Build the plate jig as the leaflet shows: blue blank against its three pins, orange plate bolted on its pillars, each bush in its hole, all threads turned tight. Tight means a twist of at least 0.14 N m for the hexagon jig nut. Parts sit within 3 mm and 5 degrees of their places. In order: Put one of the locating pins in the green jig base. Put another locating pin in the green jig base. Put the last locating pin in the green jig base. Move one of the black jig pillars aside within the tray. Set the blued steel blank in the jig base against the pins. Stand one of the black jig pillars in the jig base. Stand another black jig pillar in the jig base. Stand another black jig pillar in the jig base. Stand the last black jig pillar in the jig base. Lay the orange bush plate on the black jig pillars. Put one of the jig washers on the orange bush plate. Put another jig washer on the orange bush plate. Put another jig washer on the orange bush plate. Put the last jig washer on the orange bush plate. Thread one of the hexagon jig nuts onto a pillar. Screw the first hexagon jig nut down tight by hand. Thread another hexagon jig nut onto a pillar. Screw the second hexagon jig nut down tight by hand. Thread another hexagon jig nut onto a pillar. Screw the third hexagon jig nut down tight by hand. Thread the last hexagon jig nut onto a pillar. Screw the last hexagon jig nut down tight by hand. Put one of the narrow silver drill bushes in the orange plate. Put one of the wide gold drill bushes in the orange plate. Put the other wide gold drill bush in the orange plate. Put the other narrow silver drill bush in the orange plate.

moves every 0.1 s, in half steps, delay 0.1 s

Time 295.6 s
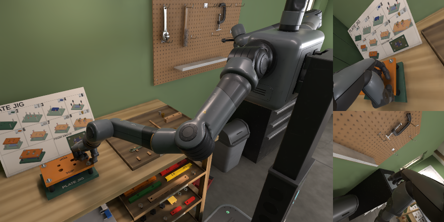C529 R618579603529593521527470592096t517487622i529606623m506607625r482607621e683524543 L417651418500600499591500458007t519470608i525439608m506456575r487459566e517584368

R498498499 L492500468e499486487
L502502465
R493496493 L515504481
L521500497
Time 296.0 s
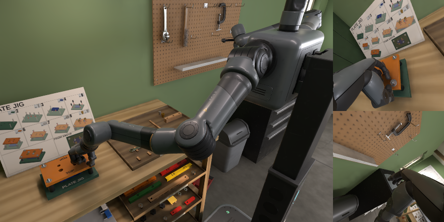C529 R617579603529593521527470592096t517487622i529606623m506607625r482607621e683524543 L417652413499600498591500458005t517469608i525439608m506456575r487459566e517582366

R505502503 L524498518
L521500531
R507502504 L512502537
L496500528i499505499
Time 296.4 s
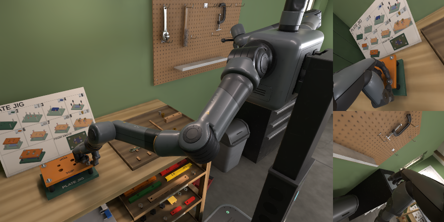C529 R617579603529593521527470592096t517487622i529606623m506607625r482607621e682524544 L420651416499600499591500458006t517469608i525437609m506456575r487459566e520583364

L482500512i500502500
R495498497 L474502495i500499500
L478502483i500499500
L484498473
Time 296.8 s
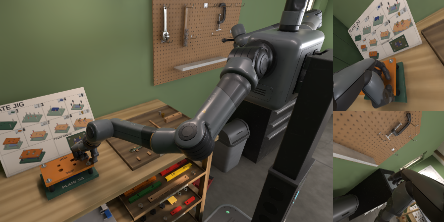C529 R617579603529593521527470592096t517487622i529606623m506607625r482607621e683524543 L417651419499600499591500458007t519471608i525439609m506456575r487459566e517584368

L493500467
L499502466t496496499
L503504481t499499500
L502498494
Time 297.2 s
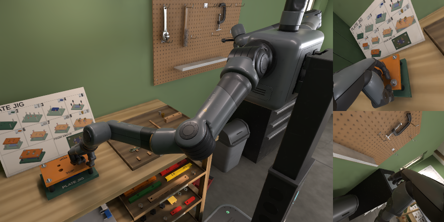C529 R617579603529593521527470592096t517487622i529606623m506607625r482607621e683524543 L416652413499600498591500458005t517468608i525439609m506456575r487459566e517582366

hold
hold
hold
L500502500
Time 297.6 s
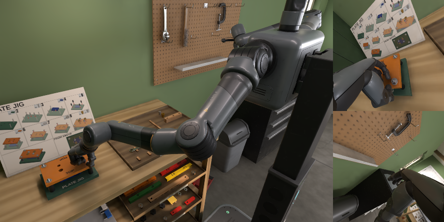C529 R617579603529593521527470592096t517487622i529606623m506607625r482607621e682524544 L416651413499600498591500458005t517468608i525439609m506456575r487459566e518582366

R499498497 L506502499
L518500502
L522500510
L522502522
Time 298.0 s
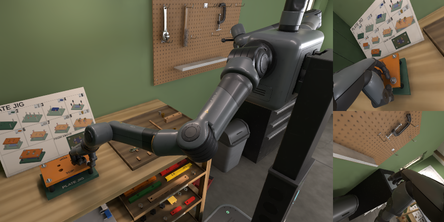C529 R617579603529593522527470592096t517487622i529606623m506607625r482607621e683524543 L418651413499600498591500458006t517468608i525436610m506456575r487459566e519582365

L514502529
L501502527i500504498
L488500518
L478500504
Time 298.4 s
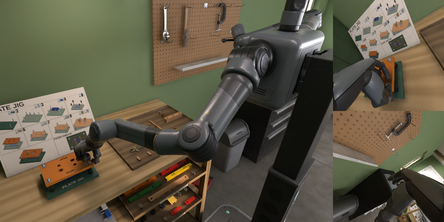C529 R618579603529593521527470592096t517487622i529606623m506607625r482607621e683524543 L420651418499600498591500458005t517469608i525439609m506456575r487459566e519584366

L477500492i500500501
L481500478i500499501
L488500471
L497500464t496497499
